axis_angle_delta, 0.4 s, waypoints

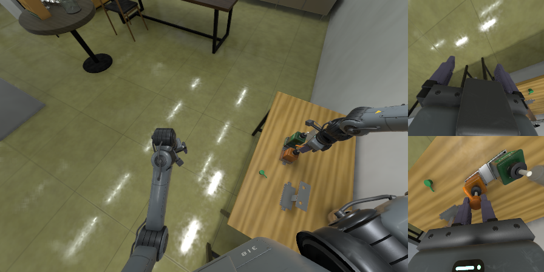R 238 -601 898, 0 1 -100, 27 -96 -1, 25. L 462 31 908, 0 0 -100, 0 -100 0, 94. Camera 216 -23 1572, 39 -16 -91, -38 -92 0

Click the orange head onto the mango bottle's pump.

right position: 0.1 0.0 -0.4; rotation: -0.47 -0.58 -0.67 0.1; gripper: 1.9
left position: 0.0 0.0 0.0; rotation: -0.23 0.00 0.97 0.2
